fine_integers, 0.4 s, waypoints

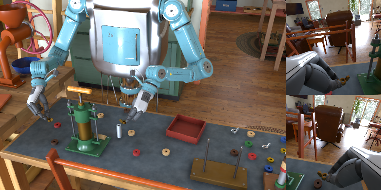R 535 -192 117, 13 51 -85, 97 -23 1, 0, tips 15 40 124, 16 54 125, 6 45 63. L 482 165 141, 17 -50 -85, -95 -32 0, 0, tips 15 -37 125, 17 -51 125, 6 -45 63. Base. Camera 1319 493 788, -82 -26 -51, -30 95 0
53456,-19233,11685,-21499,-16985,-6229,0,1512,3988,12411,1635,5374,12521,649,4487,6254,48216,16502,14084,22311,-16061,6403,0,1529,-3726,12477,1673,-5059,12524,632,-4453,6324,0,0,0

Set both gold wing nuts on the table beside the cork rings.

53344,-22639,3994,-23334,-15055,-6753,53,1633,4893,12064,1820,4538,12173,645,4428,6303,45863,20542,6080,23591,-14856,6649,44,1663,-5016,12027,1770,-4377,12229,632,-4553,6224,13,-1,-1
